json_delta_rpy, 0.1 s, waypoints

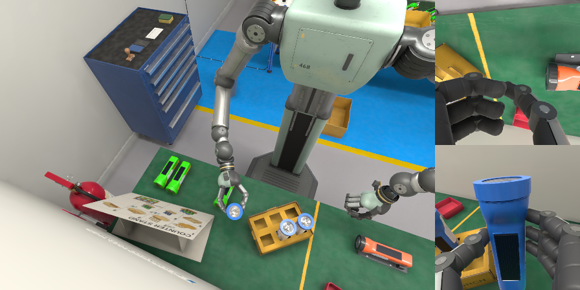R 569 -120 992, 78 55 -30, 56 -83 -7, 39, tips 0 -29 145, 23 29 147, 0 28 147, -23 28 147. L 381 303 945, 25 -21 -94, 12 98 -19, 0, tips 0 1 145, 23 -11 109, 0 -11 108, -23 -10 108. Base. Camera 808 4 1872, -45 -30 -84, -45 89 -8

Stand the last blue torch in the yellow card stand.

{"right": {"position": {"x": 9.8, "y": 86.5, "z": -0.4}, "rotation": {"roll": 3.2, "pitch": -8.4, "yaw": 4.7}, "grip": 0.20, "thumb": {"thumb_x": 0.0, "thumb_y": 21.4, "thumb_z": -6.7}, "index": {"index_x": 0.0, "index_y": -14.3, "index_z": -3.2}, "middle": {"middle_x": 0.0, "middle_y": -13.3, "middle_z": -3.1}, "ring": {"ring_x": 0.0, "ring_y": -13.5, "ring_z": -3.2}}, "left": {"position": {"x": 0.1, "y": -0.9, "z": 0.2}, "thumb": {"thumb_x": 0.0, "thumb_y": -0.5, "thumb_z": 0.4}, "index": {"index_x": 0.0, "index_y": -0.1, "index_z": -0.5}, "ring": {"ring_x": 0.0, "ring_y": -0.1, "ring_z": 0.2}}, "base": {"forward": 0.4, "left": 0.6, "turn_left": 0.0}}
